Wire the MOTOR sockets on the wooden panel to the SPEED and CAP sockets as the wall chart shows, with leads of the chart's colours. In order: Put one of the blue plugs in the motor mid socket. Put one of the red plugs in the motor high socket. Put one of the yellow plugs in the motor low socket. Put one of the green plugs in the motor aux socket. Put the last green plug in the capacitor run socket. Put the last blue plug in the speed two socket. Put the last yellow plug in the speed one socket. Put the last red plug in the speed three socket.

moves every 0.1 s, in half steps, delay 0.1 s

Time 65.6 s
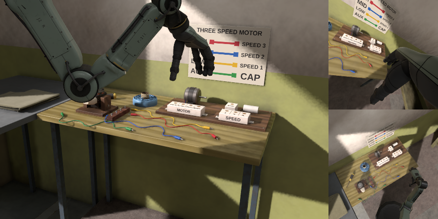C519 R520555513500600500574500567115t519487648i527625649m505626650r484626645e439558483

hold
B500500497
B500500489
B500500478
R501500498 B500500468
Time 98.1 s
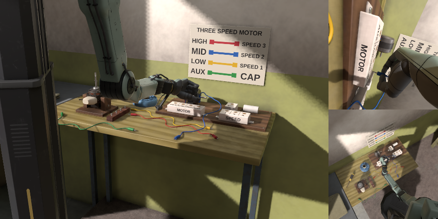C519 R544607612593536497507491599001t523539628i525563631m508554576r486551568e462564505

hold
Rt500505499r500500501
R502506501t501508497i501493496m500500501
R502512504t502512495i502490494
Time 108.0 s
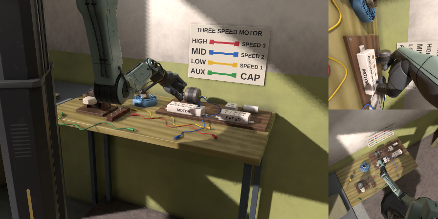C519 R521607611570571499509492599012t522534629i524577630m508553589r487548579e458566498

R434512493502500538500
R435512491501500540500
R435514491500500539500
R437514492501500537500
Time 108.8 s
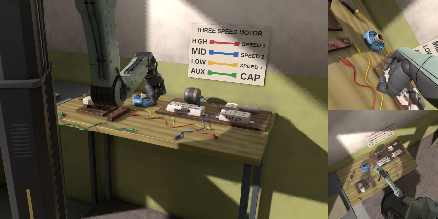C519 R490614608521598502511496599010t522536629i524577630m508553589r487548580e456566494

R435516491501500540500
R437516492502500538500
R441522493501500537500
R449528493501500537500
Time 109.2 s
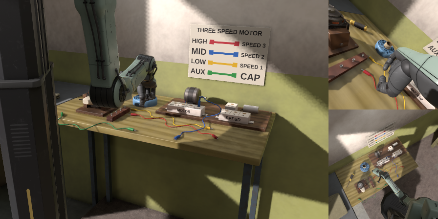C519 R474617607492600503511498599010t522536629i524577630m508553589r487548580e456567492

R466532496501500533500
R487532498502500526500
R498524499500500517500
R500512500
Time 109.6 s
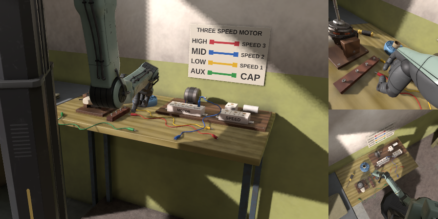C519 R465623606469595503511500599010t522536629i524577630m508553589r487548580e457567492

hold
hold
hold
R501510508
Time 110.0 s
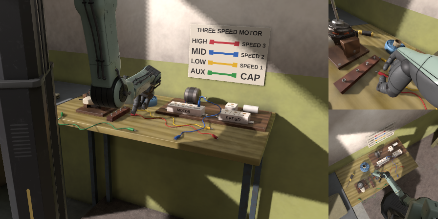C519 R465624606466594503511500599010t522536629i524577630m508553589r487548580e457567492

R503518517500498500500
R502522514
R503520507i500499501
R500518503t500504500i500495501
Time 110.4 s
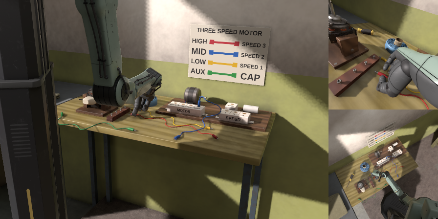C519 R465628608466594503510501600010t522536629i524577630m508553589r487548580e458566495

R498514499i500495500
R500510497i500494500
Rt500502500i501495500
R500506500i501495500
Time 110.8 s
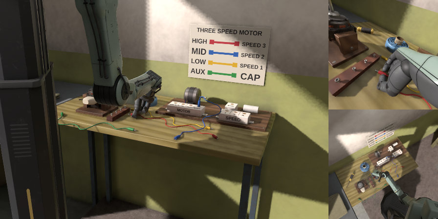C519 R465630608466594503510500600003t523540628i524571631m508553589r487548580e458566496

Rt500502500i501495500
Rt499498500i500498500
Rt500501500i500498499r500500499
Rt500504498i500497497m500500497r500500497
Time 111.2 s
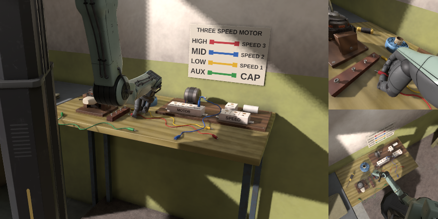C519 R466630609466594503510500600001t523540628i525567631m508553589r487548580e458566496

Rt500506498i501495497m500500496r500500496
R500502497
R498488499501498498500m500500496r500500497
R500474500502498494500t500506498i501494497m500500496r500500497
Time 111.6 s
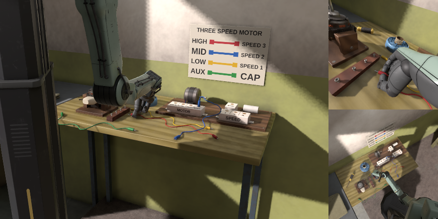C519 R465630608466594503510500600000t522542627i525566630m508553585r487548576e458566496

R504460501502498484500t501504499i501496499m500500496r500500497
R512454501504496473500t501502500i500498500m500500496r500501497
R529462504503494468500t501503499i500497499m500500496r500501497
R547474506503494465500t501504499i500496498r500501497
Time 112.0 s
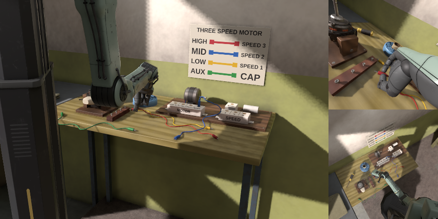C519 R468622609480598505507496600000t522541628i525566631m508553580r487549572e457567494

R557480509505494465500i500497498m500501497r500501497
R559482507505494465500t501503499m500501499r500501498
R557480506505494465500t500502499r500501499
R557480506504494463500r500501500
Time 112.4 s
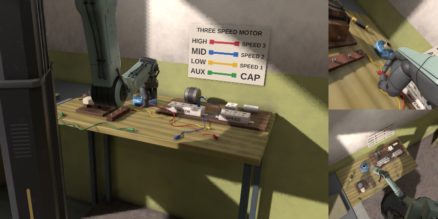C519 R482618610506599508501492600000t523542628i525566631m508554577r487550569e457567494

R557482506504494463500
R557482509505494465500t501503499m500500501r500500501
R559484507505496465500
R557484506505496465500i501497499
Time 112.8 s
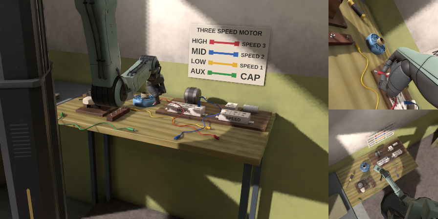C519 R496613612532594512494490599000t523541628i525566630m508554578r487551569e457566494

R555484505504494463500t501504499i501496499
R557484506504494463500t501505498i501495498m500500499r500500499
R559484507505494465500t500504498i500496498
R559484507505494465500
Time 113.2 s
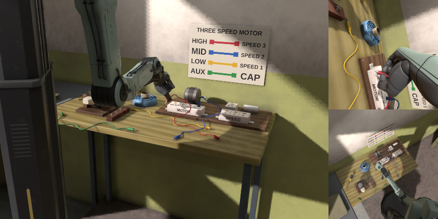C519 R509609614556582516487489599000t523542628i525566631m508554578r487551569e457566494

R560484505505494465500
R560484505505494465500t501505498i501495498
R560486505505494465500t501506497i501494497m500500499r500501499
R557490506505496465500t501507497
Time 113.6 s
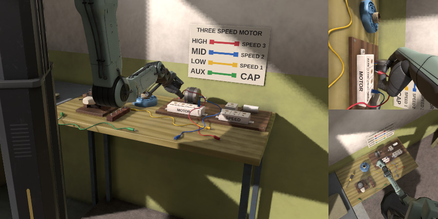C519 R524605615574563522479490597000t523542628i525566631m508554577r487551568e458566494

R550500506505496465500t501508497i501493496
R539512503505496465500
R522522501504496473500i502492496
R504526501503496482500
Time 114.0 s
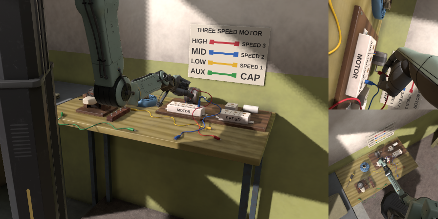C519 R534605616587542526474493596000t523542629i525566631m508554576r487552568e459566495

R498518499501498488500t501506497i501494497
Rt500504498i500496498
Rm500500501r500499501
hold
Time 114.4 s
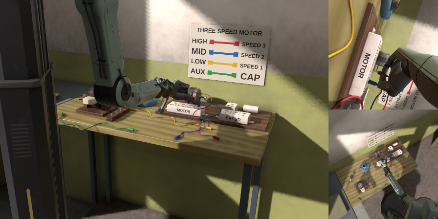C519 R534608616589535528472494596000t523542629i525566631m508554576r487552568e459566495

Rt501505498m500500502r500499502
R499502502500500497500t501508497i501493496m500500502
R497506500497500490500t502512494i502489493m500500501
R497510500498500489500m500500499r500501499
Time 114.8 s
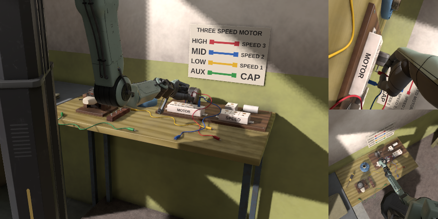C519 R534608616590534528472495596000t523542629i525566631m508554578r487551570e459566495

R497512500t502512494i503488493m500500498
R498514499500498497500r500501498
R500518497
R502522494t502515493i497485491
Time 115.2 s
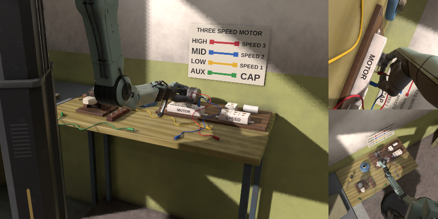C519 R534610617591530528471497596000t522542629i531566632m508554576r487552568e459566496

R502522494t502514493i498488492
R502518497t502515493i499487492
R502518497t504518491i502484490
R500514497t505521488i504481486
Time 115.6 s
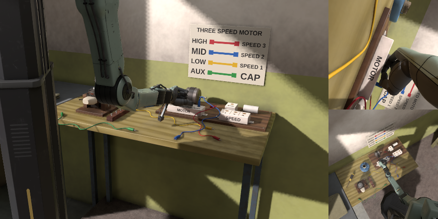C519 R534615616591530528471498596000t521548627i526560629m508554576r487552567e460566496

hold
Rt505521487m500501499
R502500501500500500500t505518489i504483488m500501497r499501498
Rt504514492i503487491r499501497
